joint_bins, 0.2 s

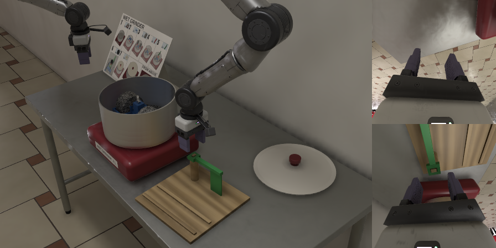R joints -18 58 -74 108 -6 -48 18, -10 -312 159, 0 0 -100, -93 38 0, 57. L joints 28 56 -91 122 30 -68 18, 222 244 263, 0 0 -100, -86 -50 1, 56. Torso joints 651. Base. Camera -1054 -811 987, 75 37 -55, 42 -91 -4

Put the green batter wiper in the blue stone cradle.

129 125 128 124 128 130 127 153 128 128 128 128 128 128 128 151 128 128 128 128
